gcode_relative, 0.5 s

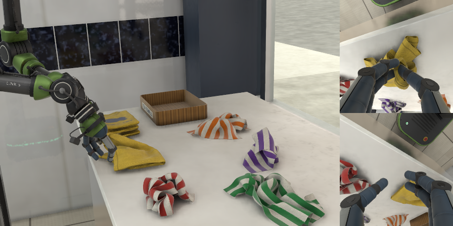R 280 -248 127, 21 24 -95, -62 79 6, 30, tips 0 -24 146, 12 23 147, -12 22 147. L 309 9 86, 34 -19 -92, 40 92 -5, 0, tips 0 7 146, 12 -3 147, -12 -6 148. Base. Camera 137 -1485 644, 27 91 -30, 95 -30 -5

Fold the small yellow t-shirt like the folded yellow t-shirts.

T1 G91 G1 X3.4 Y28.8 Z-6.6 A0.0 B0.4 C-4.5 S30.0
T2 G91 G1 X3.4 Y23.9 Z25.3 A0.4 B-0.8 C-1.8 S0.0
